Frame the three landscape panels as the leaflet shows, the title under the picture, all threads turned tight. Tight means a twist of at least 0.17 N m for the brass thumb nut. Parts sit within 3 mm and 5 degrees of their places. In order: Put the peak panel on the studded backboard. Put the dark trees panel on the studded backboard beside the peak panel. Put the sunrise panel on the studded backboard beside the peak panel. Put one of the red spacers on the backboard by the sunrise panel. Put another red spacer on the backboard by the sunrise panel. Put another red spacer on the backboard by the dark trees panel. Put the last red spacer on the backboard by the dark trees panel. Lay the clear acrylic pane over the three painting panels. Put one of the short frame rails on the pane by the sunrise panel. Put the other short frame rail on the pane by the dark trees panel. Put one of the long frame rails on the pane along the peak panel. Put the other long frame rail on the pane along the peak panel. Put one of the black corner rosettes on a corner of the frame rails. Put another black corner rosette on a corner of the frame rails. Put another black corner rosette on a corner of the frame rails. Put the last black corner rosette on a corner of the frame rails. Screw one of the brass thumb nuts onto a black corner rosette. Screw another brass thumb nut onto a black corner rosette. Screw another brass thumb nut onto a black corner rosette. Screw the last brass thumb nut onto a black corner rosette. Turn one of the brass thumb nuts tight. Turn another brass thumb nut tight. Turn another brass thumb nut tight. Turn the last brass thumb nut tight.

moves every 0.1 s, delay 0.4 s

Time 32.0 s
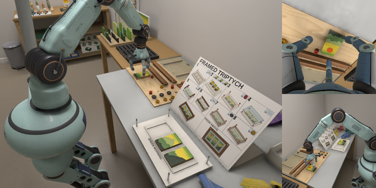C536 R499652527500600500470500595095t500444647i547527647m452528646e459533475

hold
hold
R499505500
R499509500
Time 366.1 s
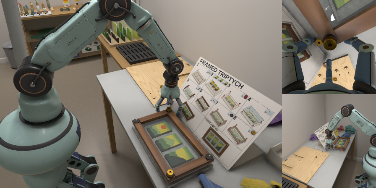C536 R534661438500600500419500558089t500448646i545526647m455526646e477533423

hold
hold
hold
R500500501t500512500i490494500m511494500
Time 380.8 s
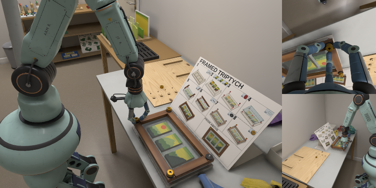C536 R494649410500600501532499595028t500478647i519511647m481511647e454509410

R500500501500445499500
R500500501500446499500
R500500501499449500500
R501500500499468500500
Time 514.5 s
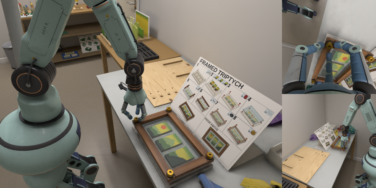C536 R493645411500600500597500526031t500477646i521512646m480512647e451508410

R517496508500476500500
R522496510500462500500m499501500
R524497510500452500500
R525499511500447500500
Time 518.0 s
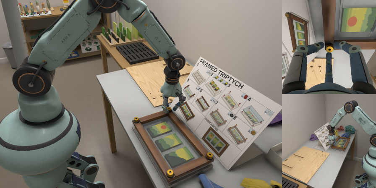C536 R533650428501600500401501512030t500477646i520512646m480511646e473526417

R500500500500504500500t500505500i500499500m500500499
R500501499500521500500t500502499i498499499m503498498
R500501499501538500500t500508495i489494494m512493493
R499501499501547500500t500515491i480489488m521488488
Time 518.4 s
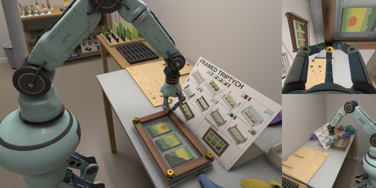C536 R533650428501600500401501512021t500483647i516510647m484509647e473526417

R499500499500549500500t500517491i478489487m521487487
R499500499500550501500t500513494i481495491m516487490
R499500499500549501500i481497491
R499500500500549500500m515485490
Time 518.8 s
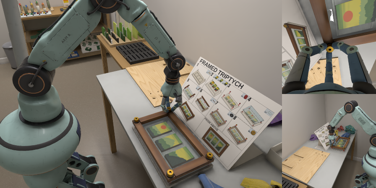C536 R533650428501600501409500540017t500486647i516508646m486509646e473526417

R499501500500549500500i480497491
R499501500500550500500i480498491
R499501501500548500500
R500501501500536500500t500514492i479495489m518485488
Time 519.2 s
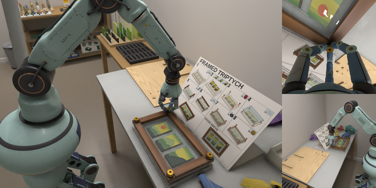C536 R533650428500600501460499592015t500487646i516505646m487510646e473526417

R500501501500526500500t500516491i477494487m520484486
R500501501500522500500t500518490i475493486m523483484
R500501500500521500500
R501501500500520500500m523483484
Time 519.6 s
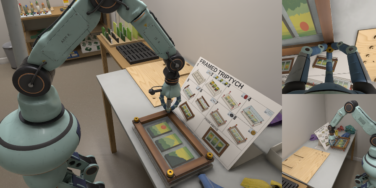C536 R532650428501600500532499595015t500487646i515507646m486509646e472525417

R501501500500519500500
R501501500500512500500
hold
Ri474494486
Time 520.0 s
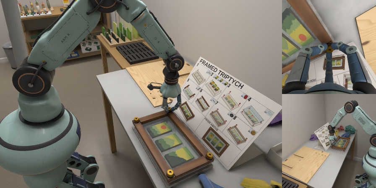C536 R532650428501600500564499577015t500487646i514507646m486509646e472525417

R501501500
R501501500500501500500
R501501500500506500500
R501501500500511500500
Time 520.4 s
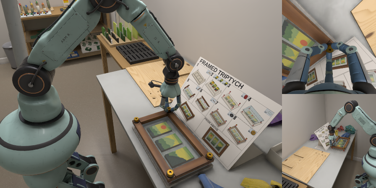C536 R532650428501600500577499564014t500487646i514507646m486509646e472525417

R501501500500514500500
R501501500500514500500i474495485m522482484
R501501500500514500500
R501501500500514500500
R501501500500509500500
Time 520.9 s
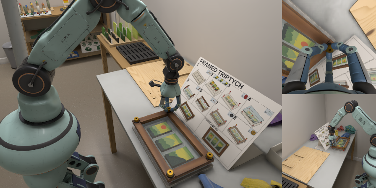C536 R532650428500600500583499556015t500487646i514507646m486509646e472525417

hold
hold
R501501500500506500500
R501501500500512500500
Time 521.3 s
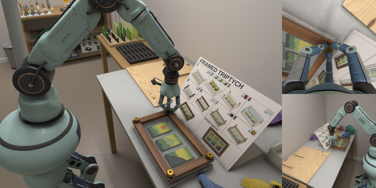C536 R532650428501600500593499537015t500487646i514507646m486509646e472525417

R501501500501514500500i474496486m522481484
R501501500501514500500
R501501500500515501500
R501501500500514501500
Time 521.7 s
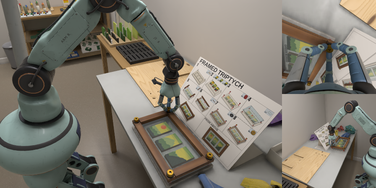C536 R532650428501600500595499531015t500487646i514507646m486509646e472525417

R501501500500508500500
hold
hold
R501501499500507500500
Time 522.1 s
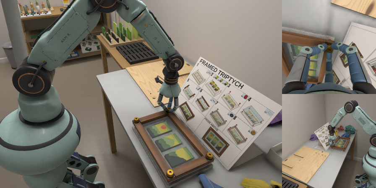C536 R532650429500600500600500509015t500487646i514507646m485509647e472526417

R501501499500513500500
R501501500500515500500
R501501499501516500500
R501501499501516500500
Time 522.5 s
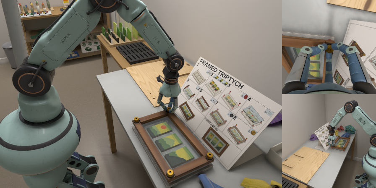C536 R532650429500600500600500502015t500487646i513508646m485508647e472525418

R500501499500515500500
R500501499500510500500
hold
hold
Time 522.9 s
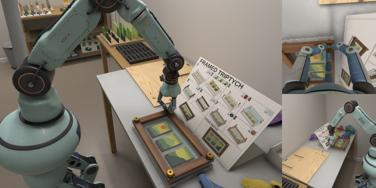C536 R532650429500600501598500480015t500487646i513508646m485508647e472525418

R501501499500506500500
R501501499500512500500
R500501500500514501500
R500501500500514501500i474497486m523481483
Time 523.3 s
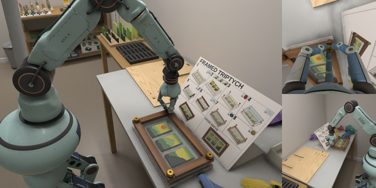C536 R532650429501600500594500466015t500487646i514507646m485509647e472525418

R501501499501514500500
R501501499501513500500
R500501499500508500500
R500501499500503500500
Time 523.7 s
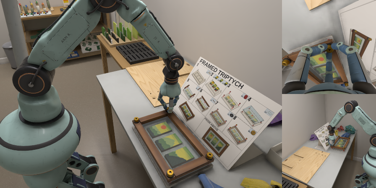C536 R532650429500600500588500453015t500487646i514507646m485509647e472526418

hold
hold
R500501499500506500500
R500501500500513500500i474498486m522480482
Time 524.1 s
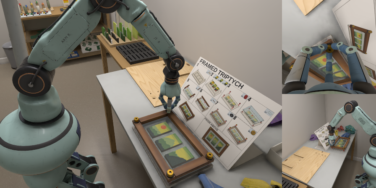C536 R532650429500600500579500438015t500487646i514507646m486509647e472526418

R501501500500516500500
R501501499501516500500
R500501499501515500500
R500501499500514500500
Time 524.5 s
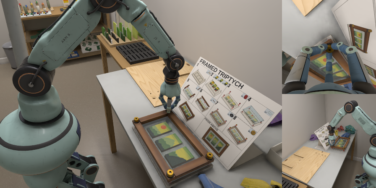C536 R532650429500600500576500435015t500487646i514507646m486509647e472526418

R500501499500510500500
hold
Ri473500486m521479483
hold
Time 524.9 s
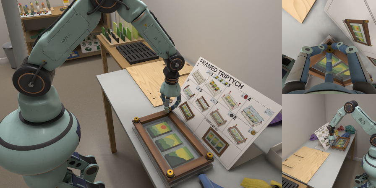C536 R532650429500600501559500419014t500487646i514507646m486509646e472526418

R500501500500501500500
R500501500500505500500
R500501500500510500500
R500501500500512500500
R500501499500513501500t500516491i472502487m521477483
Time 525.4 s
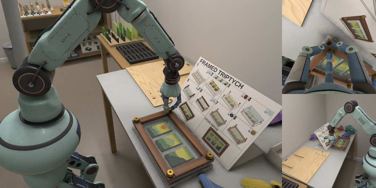C536 R532650429500600501552500415015t500487646i515506646m486509646e472526418

R501501499500513501500
R501501500500512500500
Ri471504486m520475482
R500501499500503500500
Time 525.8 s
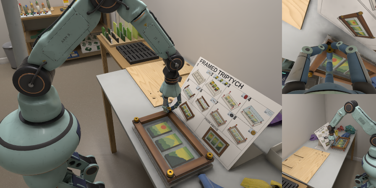C536 R532650429501600501542500409015t500488646i515505646m486511647e472526418

Rm519473482
hold
hold
hold
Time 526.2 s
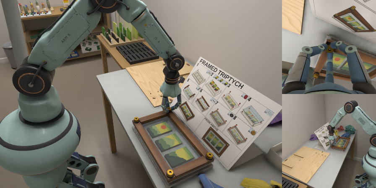C536 R532650429501600500528500404015t500488646i516504646m487512647e472526418

Rt500517490m518472481
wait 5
Rt500509496i485502494m511485492
Rt500501500i499500500m501500500
Rt500498500i502501500m498501500
Rt500496499i503503500m495502500
Rt500492499i505506500m492502500
Rt500491500i505508500m493500500
Rt500494501i502505501m497499500
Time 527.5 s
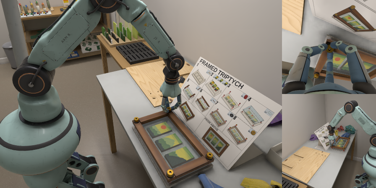C536 R532650429501600500527500404016t500487646i516503646m487512647e472526418

Rt500498501m499498500
hold
Ri499501500
hold
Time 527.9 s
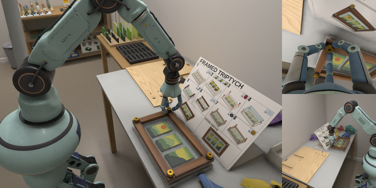C536 R532650429500600500527500404029t500479646i521509646m480514647e473526418

hold
R500493500
R500487500
R500486500
R500489500
hold
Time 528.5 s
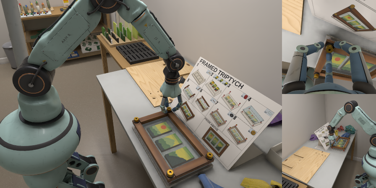C536 R532650429500600500527500404032t500477647i521512647m479512647e473526418

R500498500
hold
hold
R499498488500488500500t500498500i501501500m499500500
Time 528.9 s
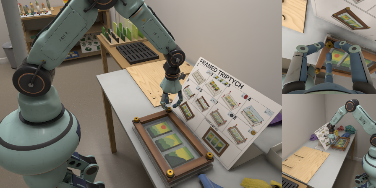C536 R532644429501600501527500404032t500477647i521512647m479512647e470523417

R498497475500475500500
R497497465500462500500
R496497460500452500500
R496498458500447500500
R496499458500446500500
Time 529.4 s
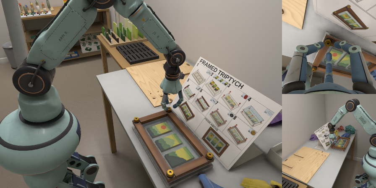C536 R532644425501600500539500408033t500476647i521512647m479512647e469522416

R496499458499446500500
R496499457499445500500
R496500458499446500500
R496500458499446500500
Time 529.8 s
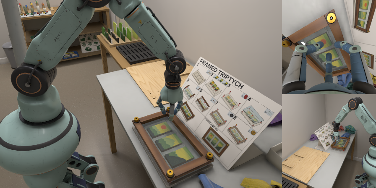C536 R530643408501600501590500456034t500475647i522513647m478512647e468520409

R496500459500446500500
R496501458500445500500
R496501458499445500500
R496501459499446500500
